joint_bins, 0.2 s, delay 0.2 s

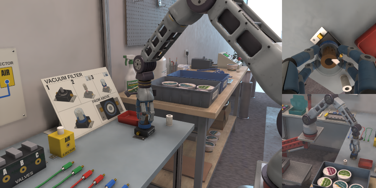R joints 21 40 94 0 46 23, 836 -213 79, 0 0 -100, 72 -69 0, 39, tips 20 -27 146, 18 28 146, -18 28 146, -18 -28 146. Torso joints 431. Camera 387 584 451, 49 -83 -27, -86 -50 -1

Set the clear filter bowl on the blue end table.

128 128 129 128 127 122 48 128 128 128 128 128 128 128 128 128 128 128 128 128
